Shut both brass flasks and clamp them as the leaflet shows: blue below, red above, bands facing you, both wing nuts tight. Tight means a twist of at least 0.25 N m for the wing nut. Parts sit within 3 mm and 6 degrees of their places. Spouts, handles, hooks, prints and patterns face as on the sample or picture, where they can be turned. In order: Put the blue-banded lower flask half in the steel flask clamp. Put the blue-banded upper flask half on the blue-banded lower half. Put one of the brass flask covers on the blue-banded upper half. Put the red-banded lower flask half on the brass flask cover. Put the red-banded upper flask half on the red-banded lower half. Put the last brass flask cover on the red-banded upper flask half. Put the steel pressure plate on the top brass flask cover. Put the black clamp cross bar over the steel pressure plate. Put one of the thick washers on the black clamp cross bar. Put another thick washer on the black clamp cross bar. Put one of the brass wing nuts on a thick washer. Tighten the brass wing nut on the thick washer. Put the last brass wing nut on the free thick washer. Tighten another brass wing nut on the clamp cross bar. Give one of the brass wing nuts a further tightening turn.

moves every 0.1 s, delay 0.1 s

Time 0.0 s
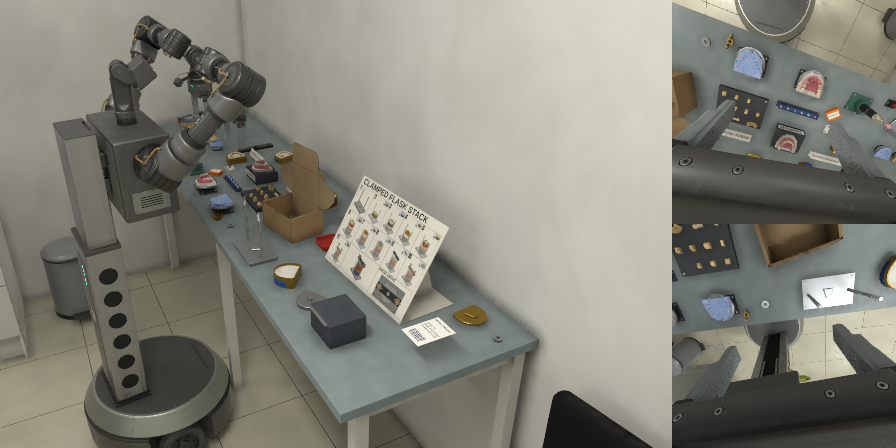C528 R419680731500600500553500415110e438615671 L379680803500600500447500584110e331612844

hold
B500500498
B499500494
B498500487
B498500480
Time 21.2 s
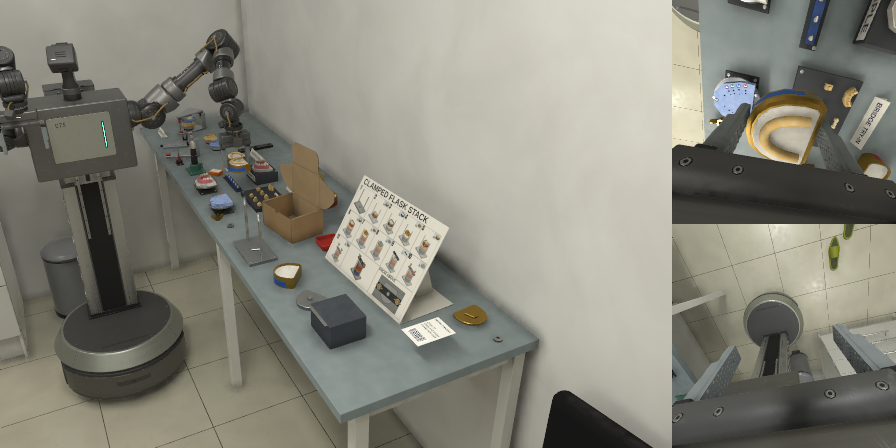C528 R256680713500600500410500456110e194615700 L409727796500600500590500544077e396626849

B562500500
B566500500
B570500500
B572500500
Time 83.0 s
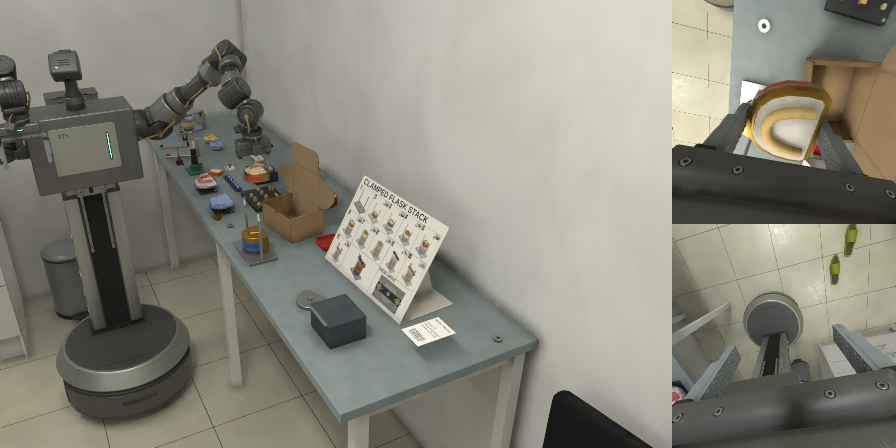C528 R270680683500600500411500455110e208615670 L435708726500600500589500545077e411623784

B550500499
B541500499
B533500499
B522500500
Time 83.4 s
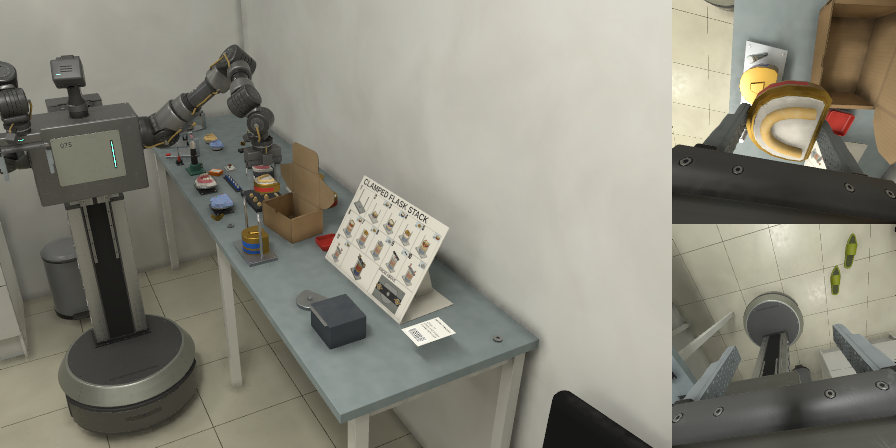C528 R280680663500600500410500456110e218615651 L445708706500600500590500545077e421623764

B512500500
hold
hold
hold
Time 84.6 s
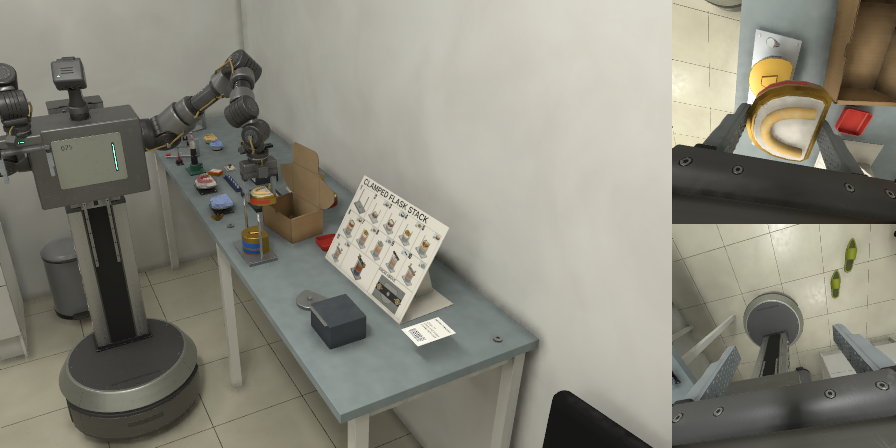C528 R282680659500600500410500456110e220615646 L440717699500600500589500545077e426626757

L486541497
L492538499
L496529500
L498519500
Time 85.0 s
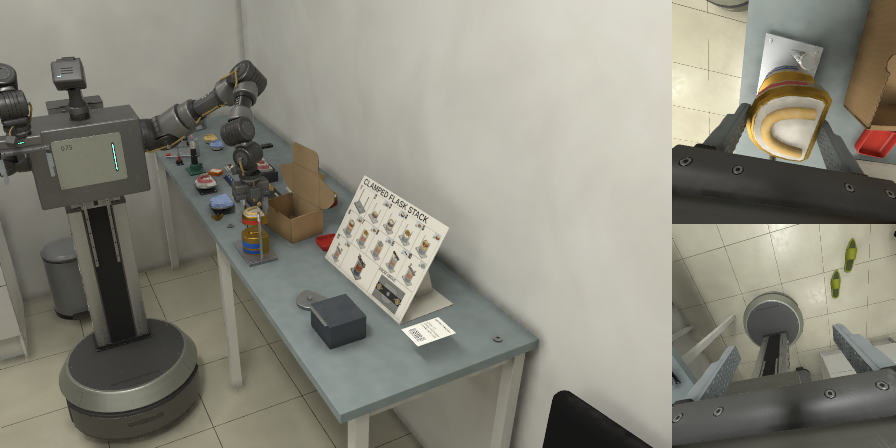C528 R282680658500600500410500456110e220615646 L434734697500600500589500545077e431634752

L499508500
hold
hold
L500498501
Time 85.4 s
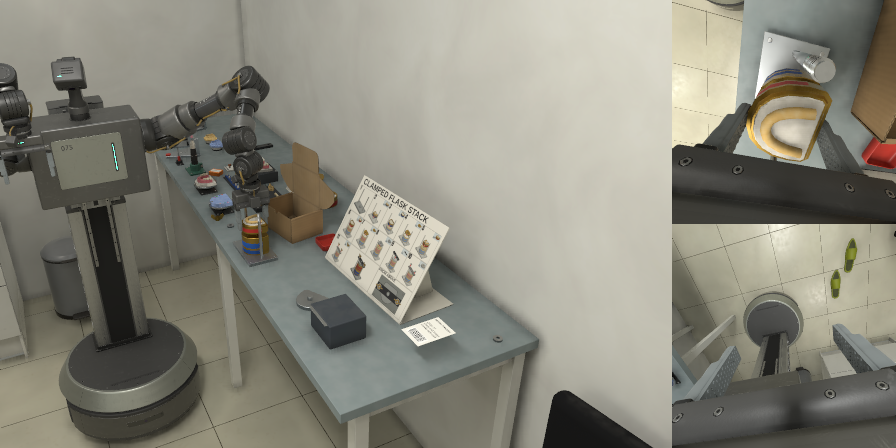C528 R282680658500600500410500456110e220615646 L434740697500600500589500545077e432637751

hold
L500501500
L499505500
L499509501
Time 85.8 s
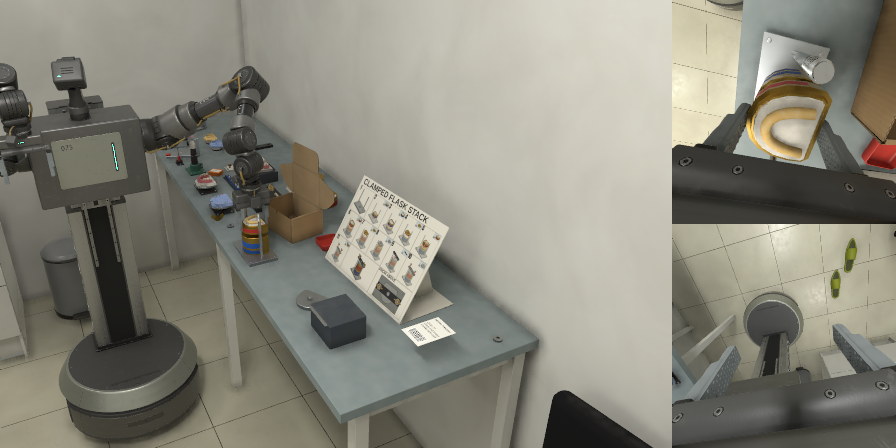C528 R282680659500600500410500456110e220615646 L434741697500600500589500545077e432637751

L499510501
L499507501
L499502500
hold
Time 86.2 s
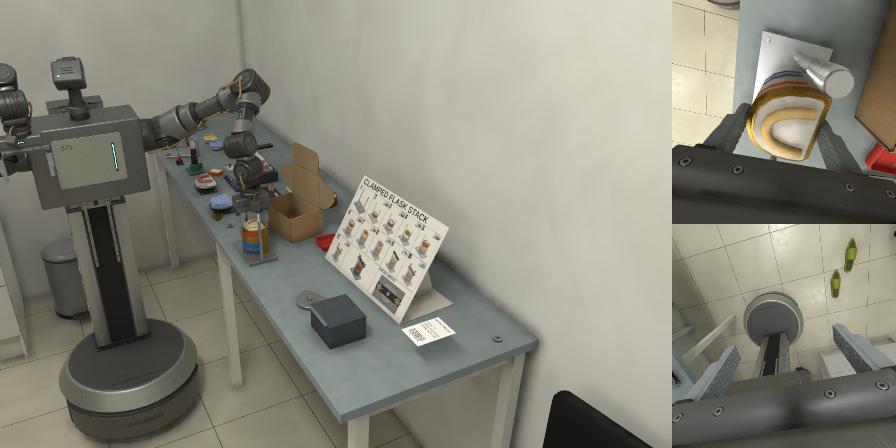C528 R282680659500600500410500456110e220615646 L434744697500600500589500545077e433639749

hold
L500499500
hold
hold
hold
L500498500
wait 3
L499498500500500500513
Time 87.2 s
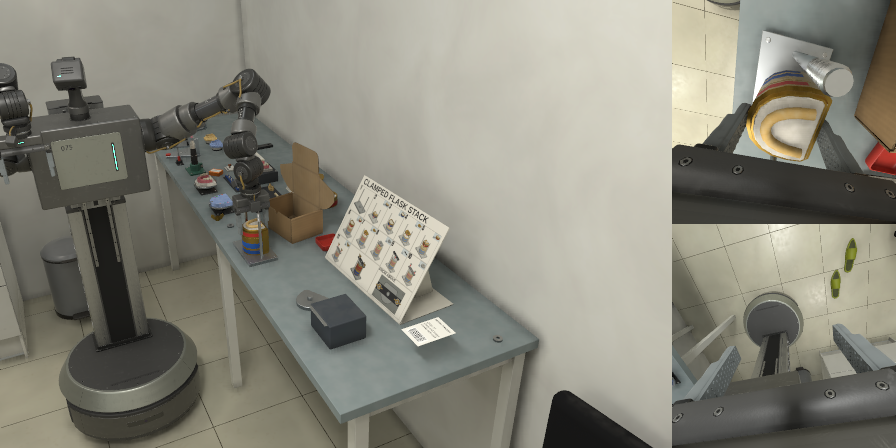C528 R282680659500600500410500456110e220615646 L434744697500600500589500545077e433639749

L499500500
hold
hold
hold
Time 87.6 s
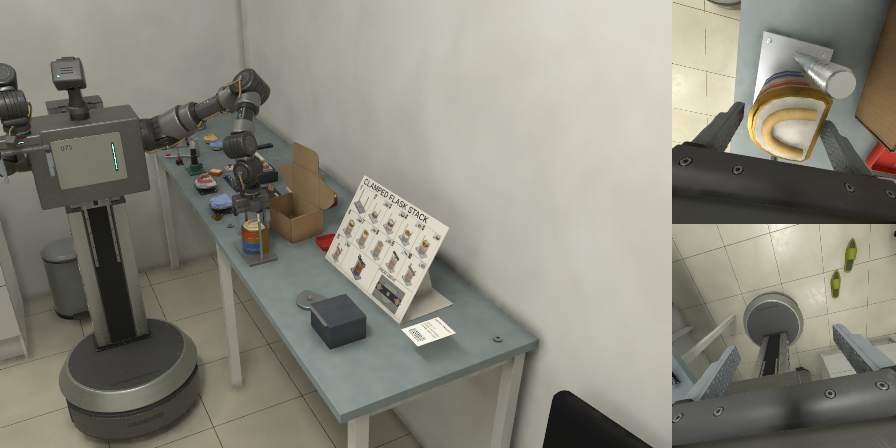C528 R282680659500600500410500456110e220615646 L434744697500600500589500545090e433639749

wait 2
L500488501
L500476500
L500460500
L499450500500500500505
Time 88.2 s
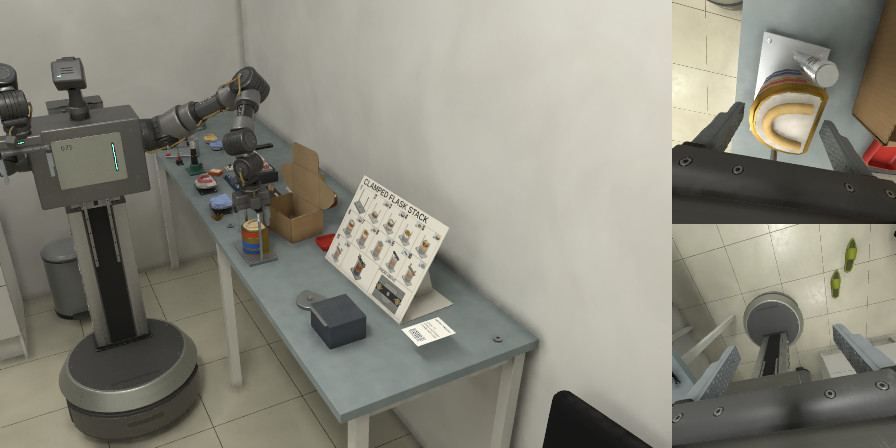C528 R282680659500600500410500456110e220615646 L434740697500600500589500545090e432637751

L500443501
L501443502e488480515
L504444506e489482516
L507446512e487481517
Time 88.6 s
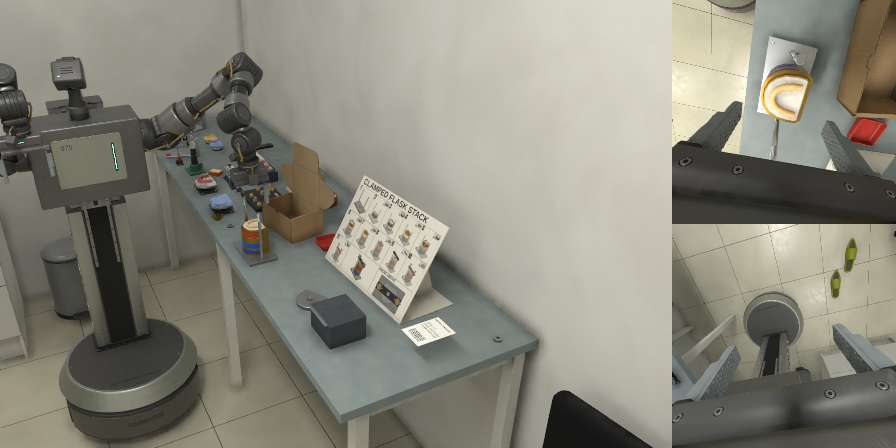C528 R282680659500600500410500456110e220615646 L434718698500600500589500545095e426627757

L512448519e481475519
L515453527e481477521
L520461535
L524470540e487487525
